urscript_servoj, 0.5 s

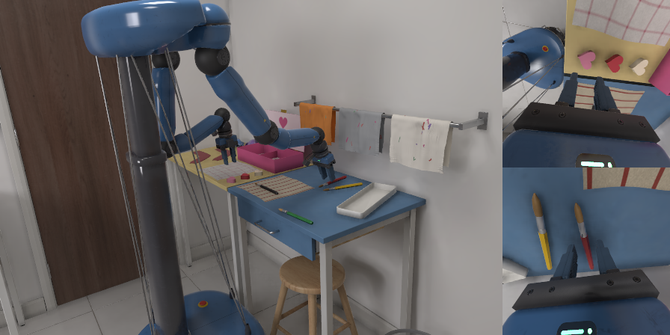R joints -13 32 51 -2 -63 6, 675 -83 827, 34 5 -94, -13 99 0, 37. L joints 8 -15 127 1 -107 -98, 349 251 902, 9 -1 -100, 100 0 9, 33. Torso joints 737. Base. Camera -519 -1444 1431, 48 83 -29, 85 -52 -7
servoj([-0.2317, 0.5580, 0.8886, -0.0370, -1.0977, 0.1106]) # right
rq_move(155) # right
servoj([0.1475, -0.2550, 2.2093, 0.0192, -1.8705, -1.7129]) # left
rq_move(166) # left
set_torso([0.737])
set_base([0.000, 0.000, 0.0000])

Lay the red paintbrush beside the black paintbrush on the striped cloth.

servoj([-0.2282, 0.6419, 0.6945, -0.0380, -0.9873, 0.1114]) # right
